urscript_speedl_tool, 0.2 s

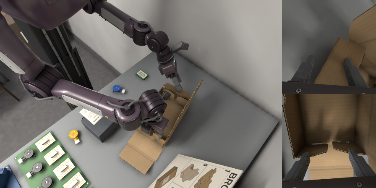R 25 674 264, 0 100 0, 85 0 -53, 73. L 154 656 470, 47 79 -40, -12 -40 -91, 56. Base. Camera 749, -1 84 54, 100 2 0

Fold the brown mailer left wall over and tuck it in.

speedl(in_tool([0.000, 0.000, 0.000, 0.00, 0.00, 0.00]), a=5) # right
rq_move(84) # right
speedl(in_tool([-0.060, 0.055, 0.030, 0.00, 0.00, 0.00]), a=5) # left
rq_move(125) # left
set_base([0.000, 0.000, 0.00])
